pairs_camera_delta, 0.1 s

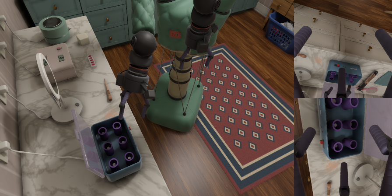R -65 55 694, -23 92 33, -41 21 -89, 90. L 174 -140 774, 0 60 80, 93 29 -21, 102. Camera 785, 0 -60 -80

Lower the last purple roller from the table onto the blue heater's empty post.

R: position x=+10 y=-16 z=+6 rotation rx=+0.6 ry=+0.2 rz=+0.0 | L: position x=+0 y=+0 z=+0 rotation rx=-0.1 ry=-0.1 rz=+0.1
